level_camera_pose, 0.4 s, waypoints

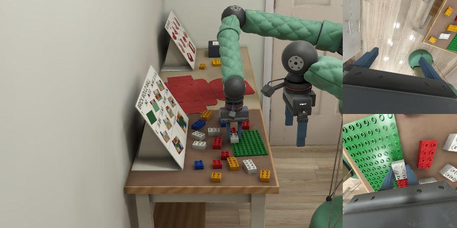R 200 867 1570, -1 100 0, -100 -1 -1, 30. L 299 583 1064, 0 100 0, -1 0 100, 110. Camera 894, -3 43 90, 100 6 0
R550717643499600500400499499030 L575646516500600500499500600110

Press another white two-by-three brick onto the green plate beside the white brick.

R550717643500600500400500499043
